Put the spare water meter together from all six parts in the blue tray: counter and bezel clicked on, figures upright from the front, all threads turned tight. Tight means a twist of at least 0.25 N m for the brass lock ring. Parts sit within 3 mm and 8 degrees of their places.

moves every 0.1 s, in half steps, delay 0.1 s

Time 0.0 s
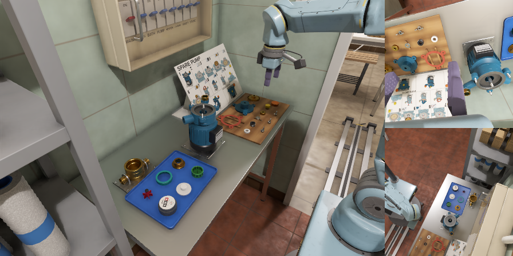C535 R559580426501600500439500420072e609524362

hold
R500496500
R500484500e500484500
R500468500e500466500
R500454500e500458500
R500448500e500458500
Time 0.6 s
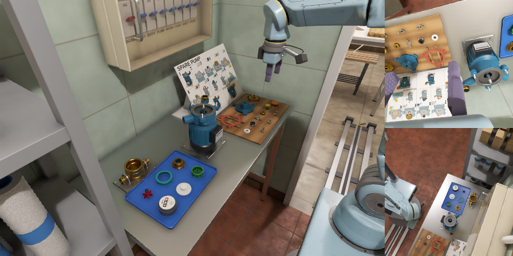C535 R559574426501600500439500421072e609520362

R500452500e500458500
R500456500e500458500
R500462500e500460500
R500462500e500460500
R500460500e500460500
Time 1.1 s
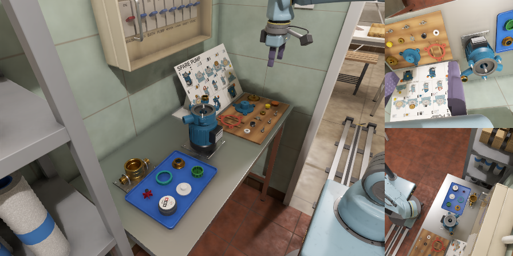C535 R559562426501600500439500421072e609509362

R500462500e500460500
R500472500e500460500
R500486500e500472500
hold
hold
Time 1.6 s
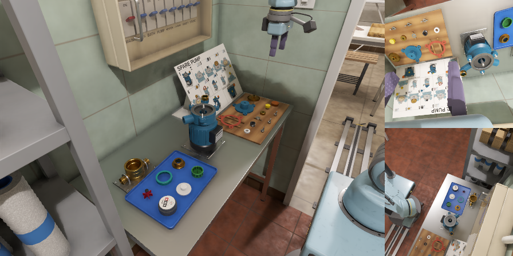C535 R559555426501600500439500420072e609499362

hold
hold
R486510493500500502460
R470526484503500503460
R451542472503500503460
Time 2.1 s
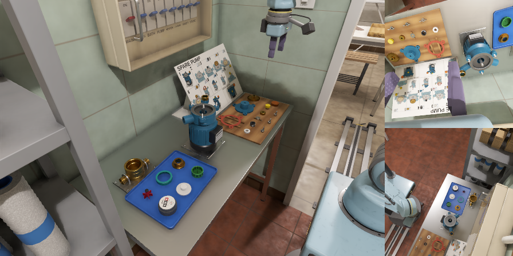C535 R557556425500600500439500420069e608499362

R439554465503500505460
R429562461506500507460
R425566458506500507472
R422568456506500509500
R422570456506500509500
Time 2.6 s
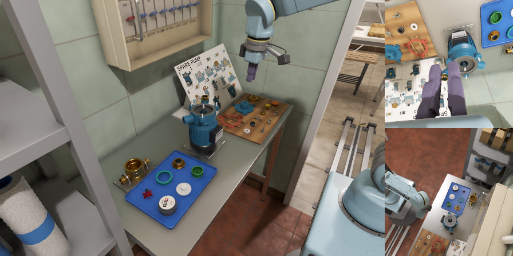C535 R539572415495600505440500420010e603500362

R422568456506502509500
R420570457506500507500
R425572458504500507500
R429576461506500509500
R434582464506500509500
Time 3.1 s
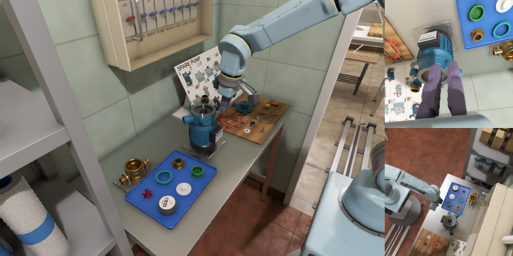C535 R518592403487599510439500420010e590503365

R441586466504500507500
R449592473
R456598477502500501500
R464602479
R472602484
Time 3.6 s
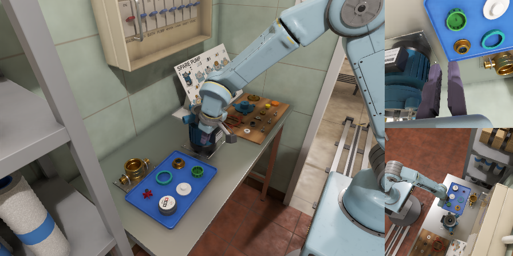C535 R504617395484598513440500420010e571512367

R477598489
R481590490
R488566493
R493542496
R496518499
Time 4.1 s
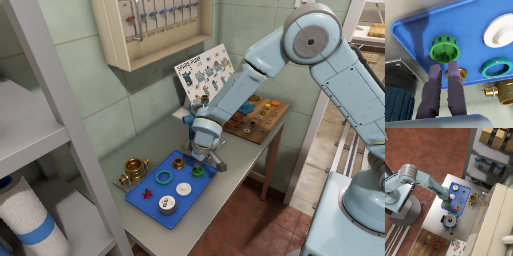C535 R498640392483598513440500420010e554525368

R498506499
R500500500
hold
R500500502
R499508504
R499518506
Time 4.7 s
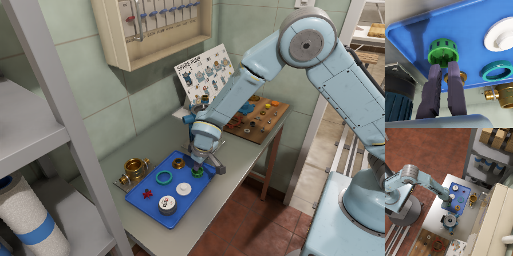C535 R498642392483598513440500420010e552527369

R499524504
R500522502
R498518500
R500514498500500500508
R500508498
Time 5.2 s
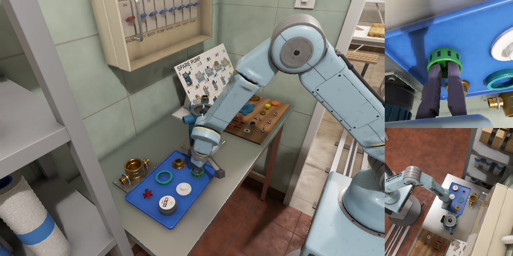C535 R498647393483598513440500420010e549530370

hold
hold
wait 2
R500498500
R500484500
R498466500
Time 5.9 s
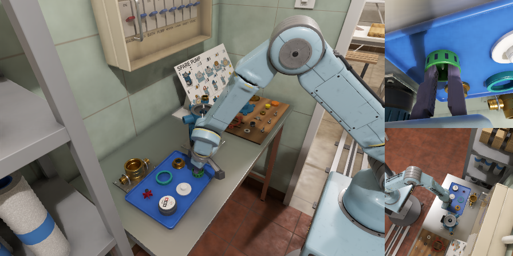C535 R498648393483598513440500420015e549531370

R485448499500496500500
R467442499500492500500
R438456500500490500500
R414476499500488500500
R401488498500486500500
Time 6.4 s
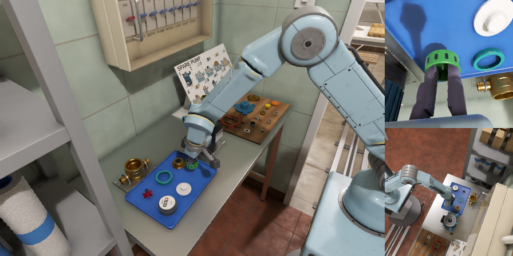C535 R490635393483598512444500417015e552527369

R399490499500486500500
R399490499500486500500
R402492500500486500500
R403492500500484500500
R408498501500482502500
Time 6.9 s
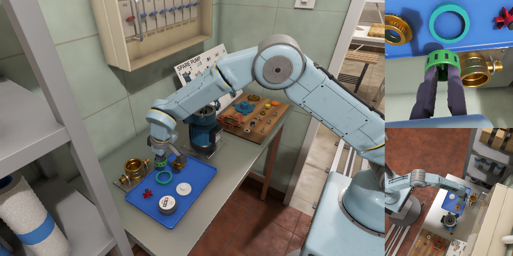C535 R463632392482598510455500411015e541542371

R418502500500478502500
R434504499500476502500
R452504499500482502500
R469504499500488500500
R485504499
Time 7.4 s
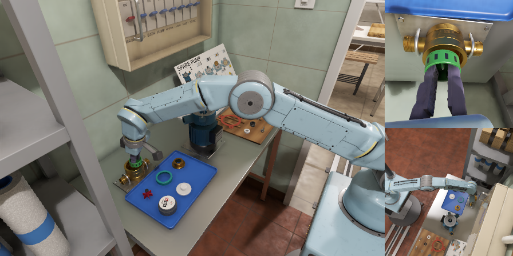C535 R443632392480598506472500404015e530562373

R496504499
R500500500499500502500
R500502500
R500500502500500500500
R500500500
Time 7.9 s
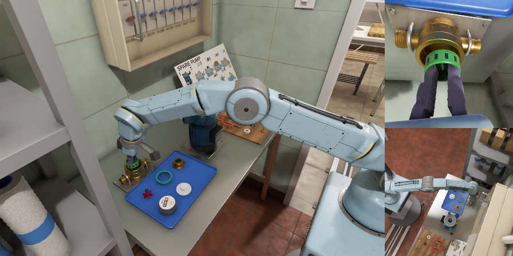C535 R441633392480598505475500403015e529565373

hold
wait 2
R500504502
R501508504
R501510504
R501512504
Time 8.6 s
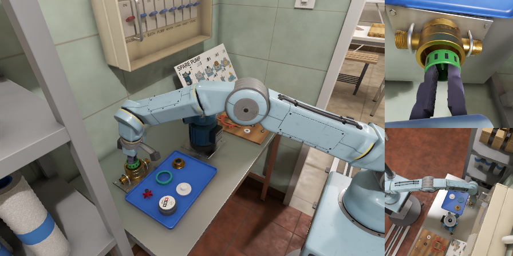C535 R442634393480598505475500403015e529565373

R500512502
R500512500
R500510500
R500512500
R500512500
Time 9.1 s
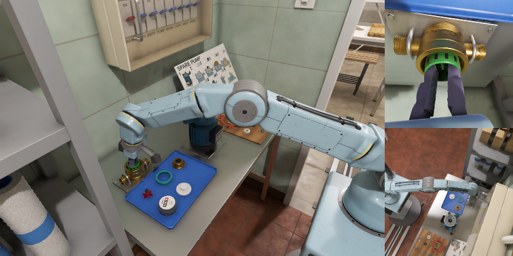C535 R442637393480598505475500403015e529567374

R500510500
R500510500
R500512500
R500512500
R500510500
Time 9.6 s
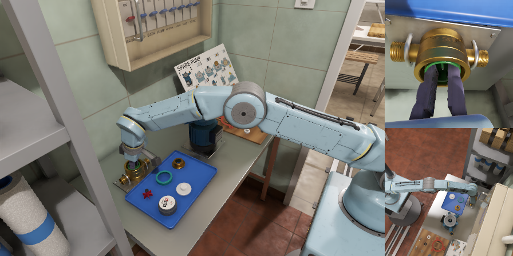C535 R442640393480598505475500403015e528568374

R500510500
R500512500
R500510500
hold
hold
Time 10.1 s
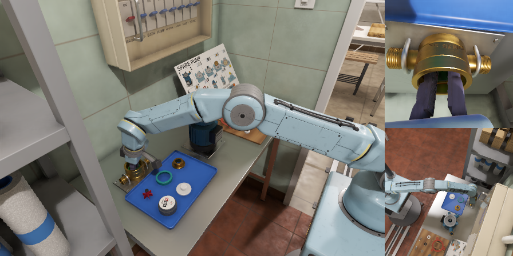C535 R441643393480598505475500403015e528569374

R500502500500500500492
R500502502500500500492
R501502504500500500493
R501498504
R500484500500500500504
R500468500
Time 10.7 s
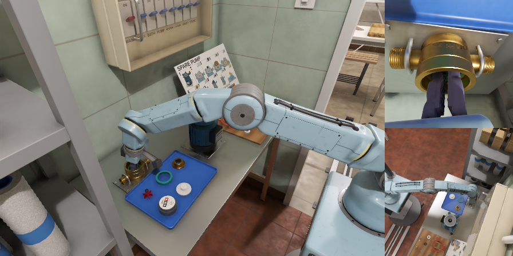C535 R442643394480598505475500403005e528569375

R501448498
R504440491
R520458463
R537490436500500500516
R544508422
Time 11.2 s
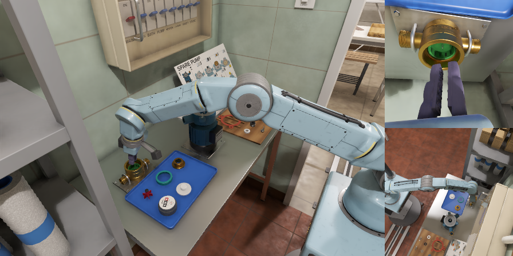C535 R444632390480598505475500403008e531560372

R544518424
R540524431
R531526446
R522522462
R515516476
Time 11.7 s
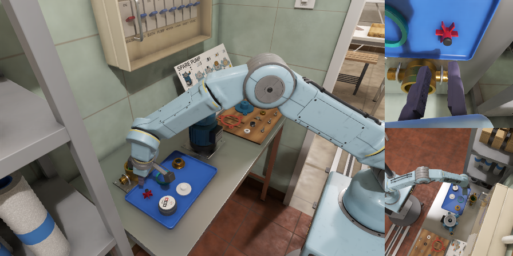C535 R454636372479598506475500403024e535547363

R508508490
hold
hold
R499514504
R499528506
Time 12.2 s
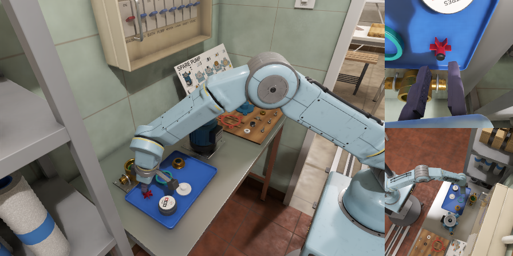C535 R456639368480598506475500403024e536546361

R501530506
R501522504
R500512502
hold
hold
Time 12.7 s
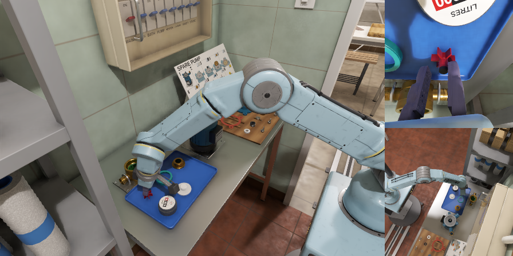C535 R456645370480598506475500403024e534549362

R500500500500500500476
hold
hold
hold
hold
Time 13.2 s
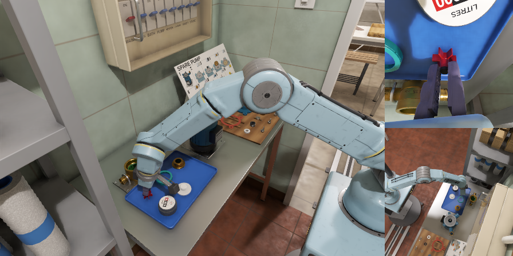C535 R456645370480598506475500403011e534549362

hold
R500498500
R500482500
R499462502
R493440512
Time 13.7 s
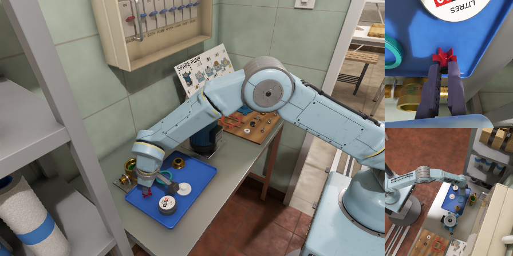C535 R456642370480598506475500403010e534548362

R482430527
R468440555
R454464576
R451488581
R457498572
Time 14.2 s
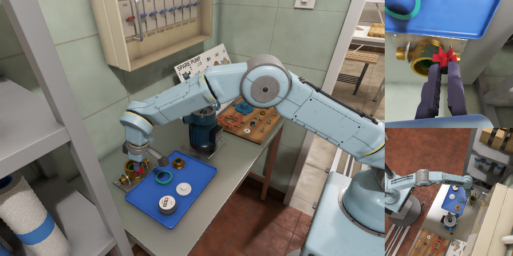C535 R448628383480598506475500403010e535549367

R468502555
R478504538
R490504517
R497504505
hold
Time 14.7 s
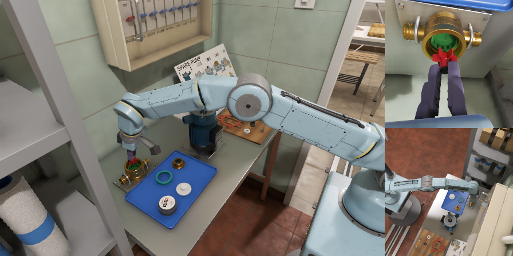C535 R442629394480598505475500403010e530562373

hold
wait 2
R500504500
R500508500
R500512500
R500512500
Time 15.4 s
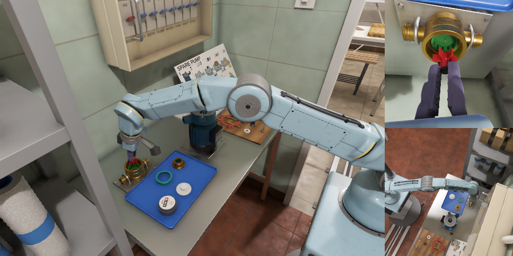C535 R442630394480598506475500403010e530563373

R500512500
R500510500
R500510500
R500510500
R500512500
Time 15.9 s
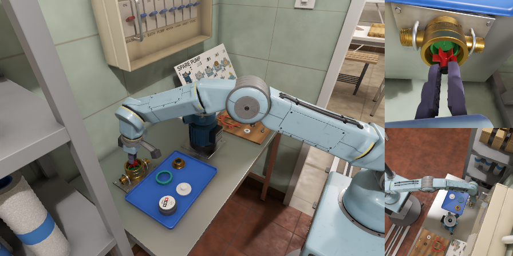C535 R442633394480598505475500403010e529564374

R500512500
R500512500
R500510500
R500510500
R500512500
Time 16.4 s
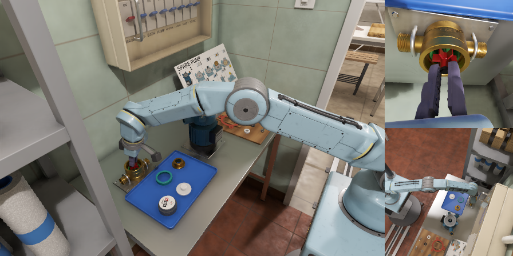C535 R442636394480598505475500403010e529565374

R500512500
R500512500
R500512500
R500512500
hold
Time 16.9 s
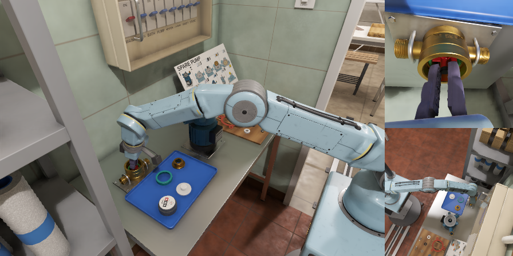C535 R442639394480598505475500403010e529567374

hold
R500504500
R500504500500500500510
R500504500500500500507
R500502500
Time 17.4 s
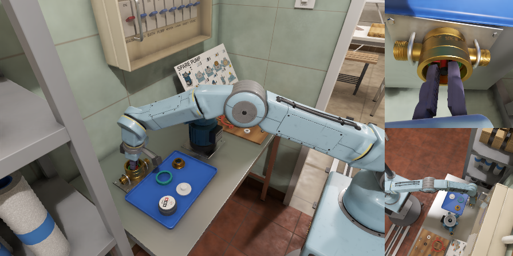C535 R442640394480598506475501403017e528567374

R500498498
R500492498
R500478498
R505464497
R524458488
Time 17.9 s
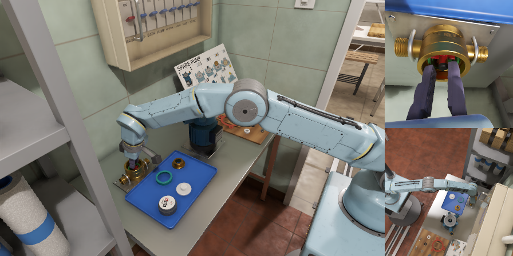C535 R442637393480598506475500403018e529566374

R544462477498500500516
R565480469
R576500464500500498500
R585510460
R589510459
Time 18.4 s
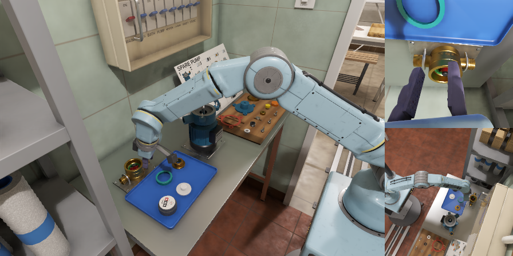C535 R457632386480598505475500403034e538546371

R591512458
R589516457
R579526461
R565534469
R543534480
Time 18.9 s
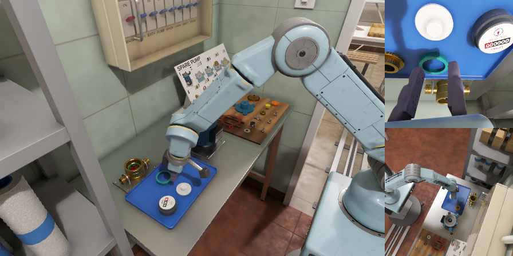C535 R481637375480598505475500403034e548531366

R524526488
R511514495
R504506499
hold
R500500500
